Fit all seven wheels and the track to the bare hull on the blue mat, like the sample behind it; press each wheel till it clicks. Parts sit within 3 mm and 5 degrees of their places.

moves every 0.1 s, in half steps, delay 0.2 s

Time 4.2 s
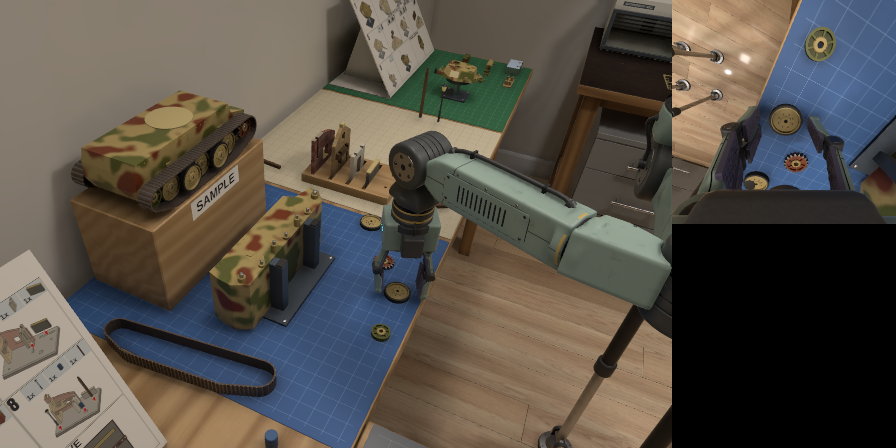C539 R535659411500600500400500499060e597592345

hold
R496500500
R492504503
R494506502
R498508501
R500508500e502498499
R500508500
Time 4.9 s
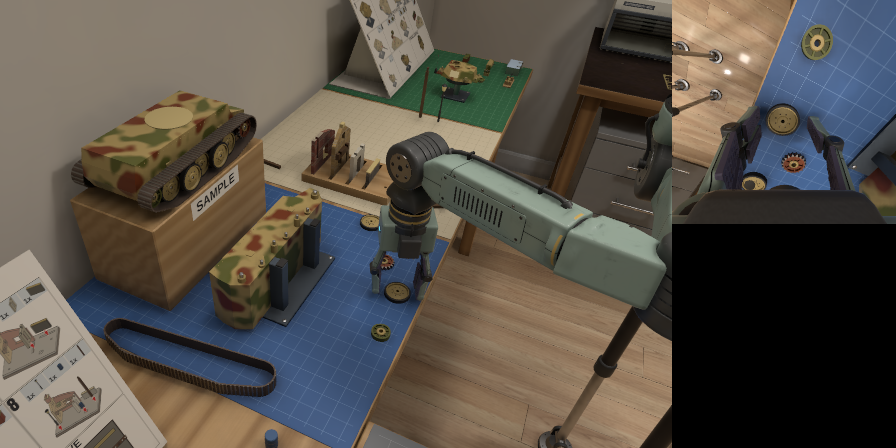C539 R534660411500600500400500499060e596593346

R500508500
R500508500
R500508500
R500500500
hold
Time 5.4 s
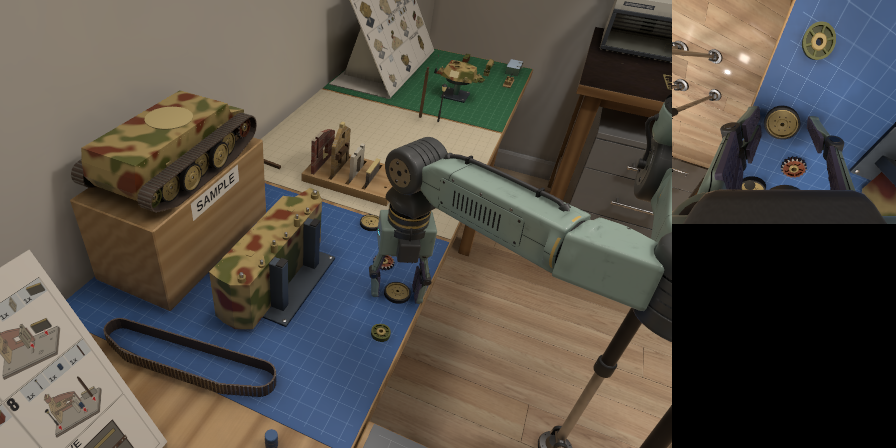C539 R534662411500600500400500499060e596593346

hold
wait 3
R500498500
R500496500498500501460
R500498500498500501460
R500500500500502500460
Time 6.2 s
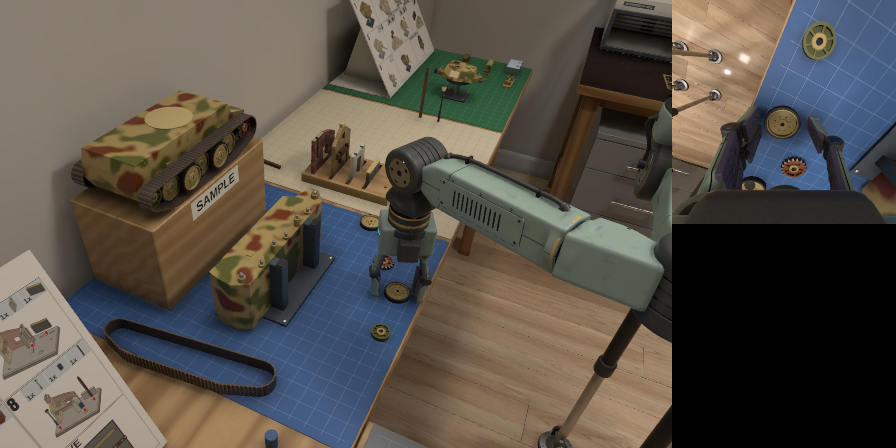C539 R534661411500600500400500499060e596593346

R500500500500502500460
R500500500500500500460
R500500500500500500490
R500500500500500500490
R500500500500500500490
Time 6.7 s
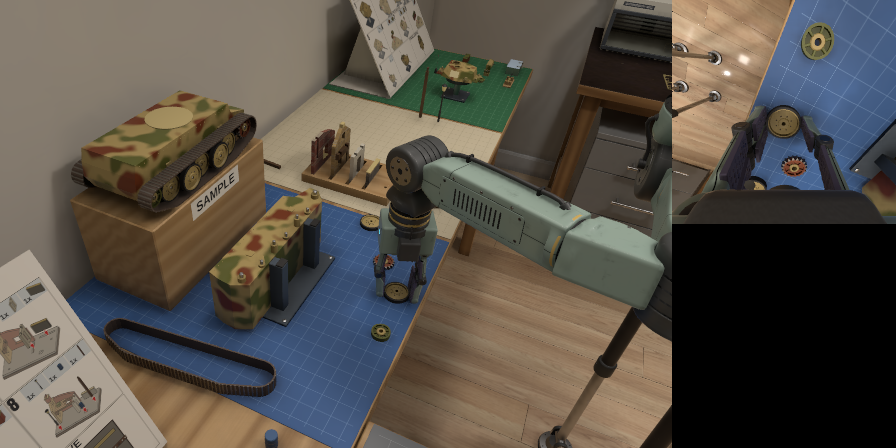C539 R534661411500600500400500500044e596593346

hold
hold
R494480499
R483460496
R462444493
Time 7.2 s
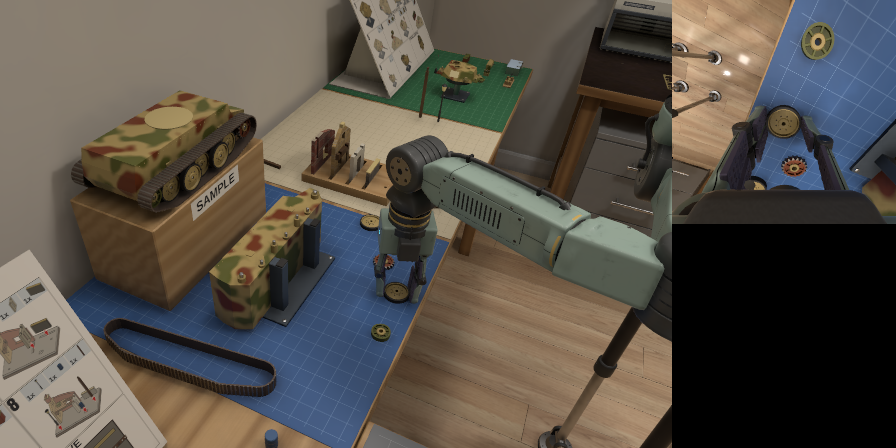C539 R533660411500600500400500500043e596592346

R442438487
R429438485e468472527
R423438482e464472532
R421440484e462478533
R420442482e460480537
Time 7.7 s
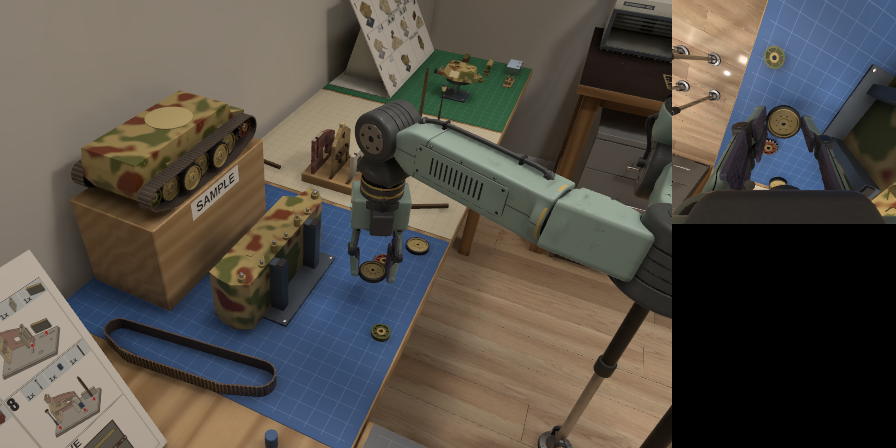C539 R518643408501600500400501500044e589586352

R417440481e457478544
R417444481e455480549
R413448482
R413458482
R416486482
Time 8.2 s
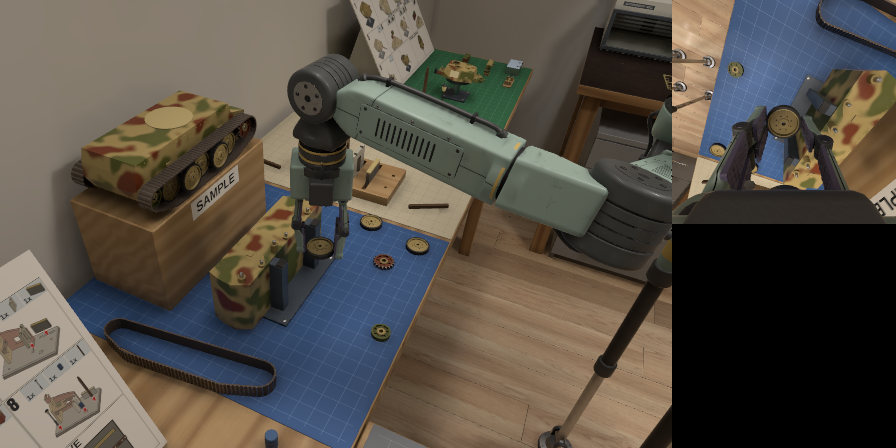C539 R495628403501600501400501500043e576581365

R420512482
R442530487
R470536493
R491524496
hold
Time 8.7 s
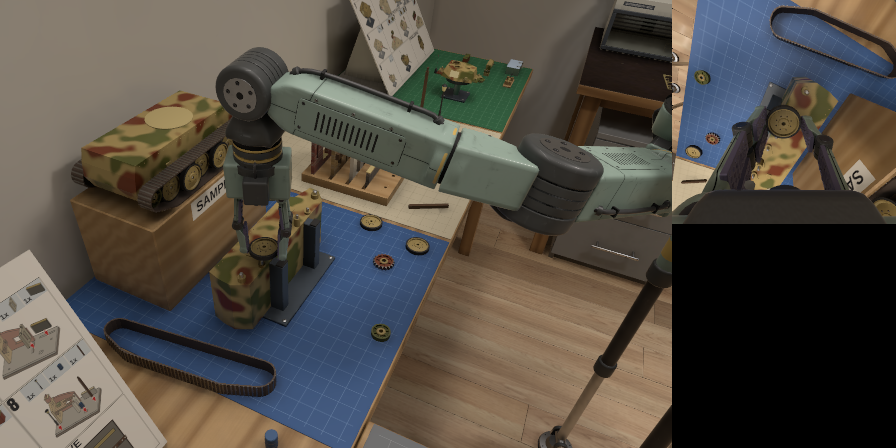C539 R478630399500600500400500500043e565585379

hold
hold
R500504500
R500508500
R500512500e503496498
R500512500e503496498
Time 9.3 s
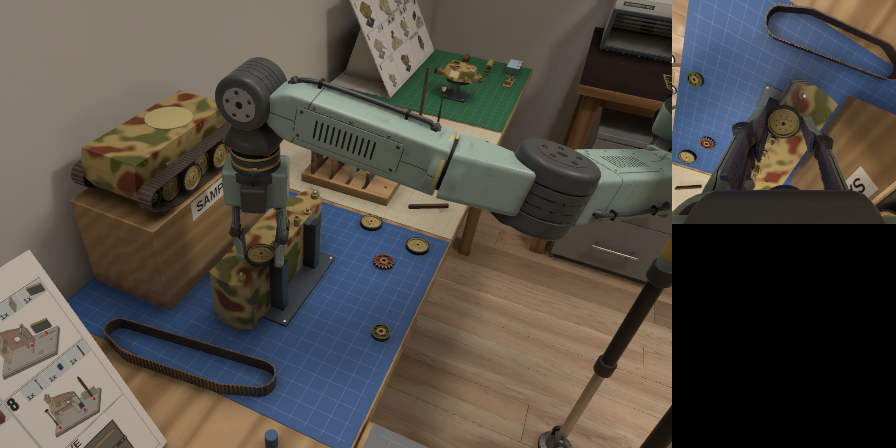C539 R478632399500600500400500500043e565586378

R502508499e504502495
R500506500
R500504500
hold
hold
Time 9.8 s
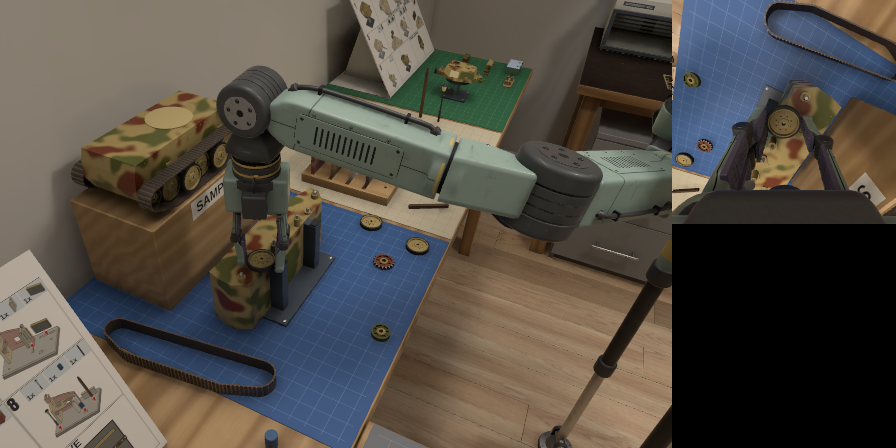C539 R478634399500600500400500500043e565586377

R500504500
R500508500
R500512500
R500516500
R500520500
R500524500
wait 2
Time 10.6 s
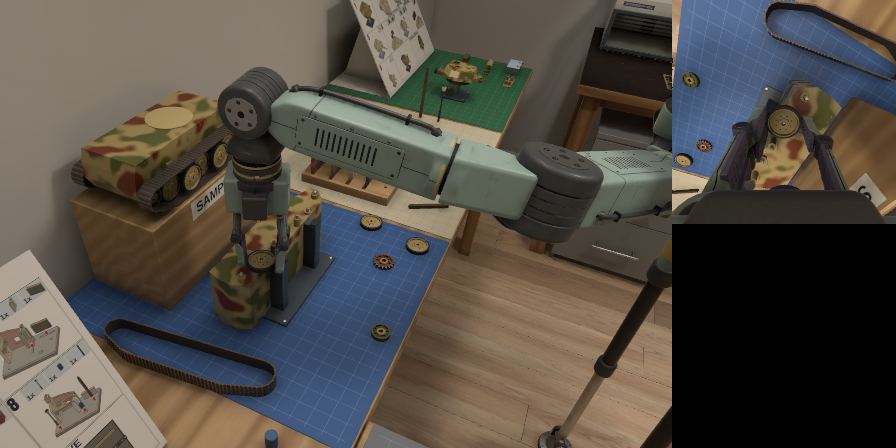C539 R478634399499600500400499500043e565587377

R500514500
R500508500
R500504500
R500500500
hold
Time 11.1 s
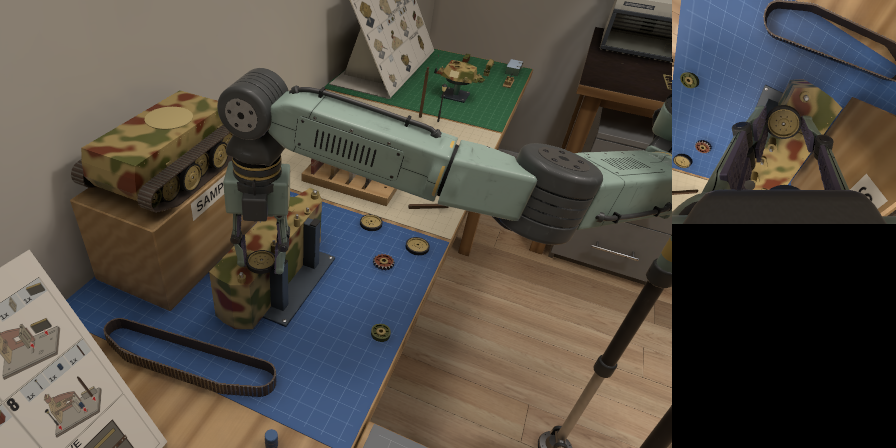C539 R478634399499600500400499500043e565587377

hold
R500500500502500499513
hold
hold
hold
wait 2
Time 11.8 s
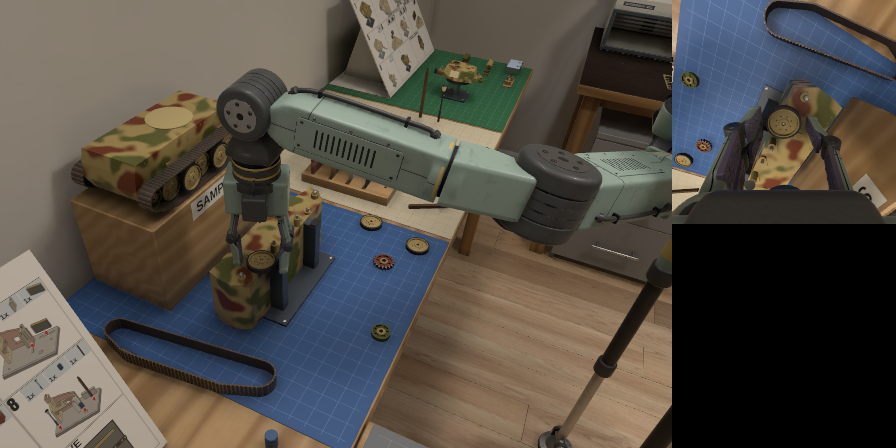C539 R478634399500600500400500500056e565587377

R504490502500500500504
R511472507
R531462519500502500500
R556464536500508500500
R576476546500510500500e541474456
R585492553499512498500e543478456
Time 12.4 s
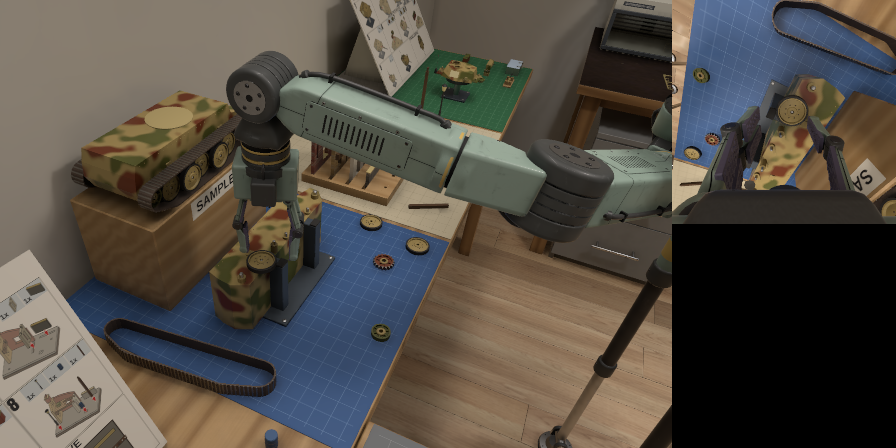C539 R487627405499600500400499504060e569583373

R589508555501512497500e538490459
R587520556502512499500e533502463
R589526555502512499500e529504467
R589528555501512497500e525504475
R587528556501512497500e519504481
